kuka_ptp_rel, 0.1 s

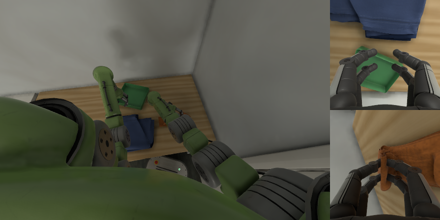R joints -45 38 15 19 94 138 84, 459 0 46, -1 -75 -66, 1 66 -75, 2, tips 19 -10 147, 18 9 145, -18 9 144, -18 -10 148. L joints 33 -23 75 62 63 -152 -35, 403 406 157, 0 0 -100, -41 91 1, 32, tips 18 24 147, 18 -24 146, -18 -24 146, -18 24 146. Torso joints 739. Base. Camera 96 19 788, 46 12 -88, 26 -97 0

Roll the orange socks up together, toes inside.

R: PTP_REL {A1 -0.09, A2 -1.02, A3 1.21, A4 0.39, A5 0.07, A6 0.05, A7 -0.63}
R: GRIP(0.0)
L: GRIP(32.1)
